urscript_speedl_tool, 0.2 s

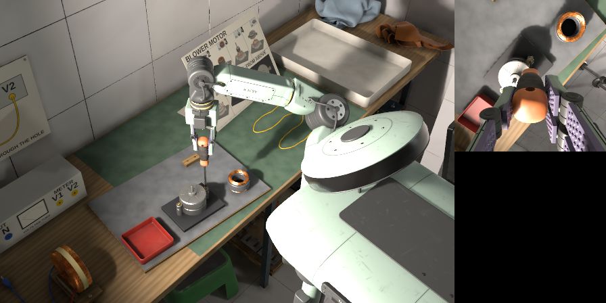R -66 1041 1097, 0 100 -1, 99 0 -13, 31. Base. Camera 2148, 0 70 72, 100 0 0

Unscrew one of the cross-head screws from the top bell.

speedl(in_tool([-0.002, 0.007, -0.001, -0.02, 0.02, -2.12]), a=5)
rq_move(209)
set_base([0.000, 0.000, 0.00])
